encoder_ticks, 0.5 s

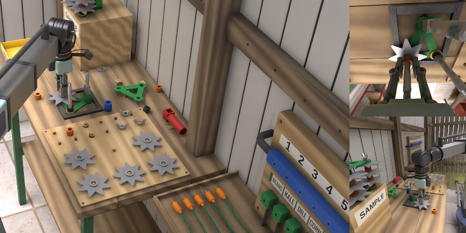R joints 39 86 165 169 0 -86 51, 669 -495 16, 0 1 -100, -100 -1 0, 21. Torso joints 665. Base. Camera -866 -1 1184, 67 -41 -62, -46 -88 10
2489,3022,165,169,2052,1075,2625,21,665,0,0,2048

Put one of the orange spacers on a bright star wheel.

2489,3020,165,169,2052,1076,2625,36,665,0,0,2048
